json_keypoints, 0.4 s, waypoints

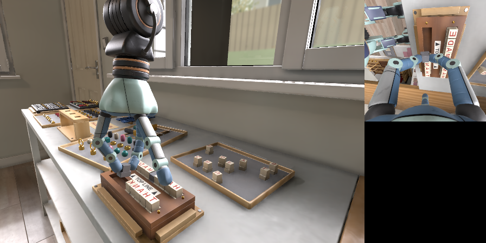R 335 -10 841, -14 -6 -99, 83 -55 -9, 80, tips 0 -15 146, 14 8 148, -97 56 127. Base. Camera 183 -297 1003, 69 68 -25, 71 -71 2
{"arm": {"points": [351.9, -2.8, 960.1, 293.7, 18.2, 845.7, 376.6, -37.3, 837.2], "thumb": [0.0, -15.5, 146.2], "index": [14.0, 8.4, 147.7], "middle": [-97.5, 56.0, 126.9]}, "base": [0.0, 0.0, 0.000]}

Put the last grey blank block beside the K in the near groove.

{"arm": {"points": [347.0, -5.0, 950.8, 300.8, 12.7, 833.5, 371.4, -34.7, 829.4], "thumb": [0.0, -13.7, 145.7], "index": [11.5, 4.7, 146.3], "middle": [-97.8, 55.7, 126.3]}}
